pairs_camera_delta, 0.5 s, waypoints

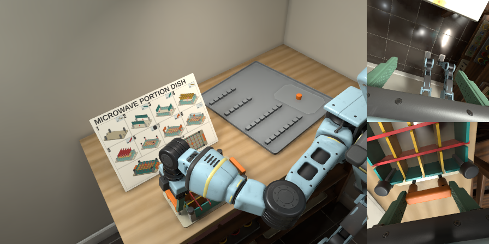R -34 251 943, -5 77 63, 50 56 -65, 77. L 479 392 459, 13 70 70, -59 -52 62, 110. Base. Camera 905, -13 -70 -70

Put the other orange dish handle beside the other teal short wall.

R: position x=+3 y=+15 z=+16 rotation rx=+0.0 ry=+0.0 rz=+0.1 grip=-10 | L: position x=+0 y=+0 z=+0 | base forward=+0 left=+0 turn_left=+0.0
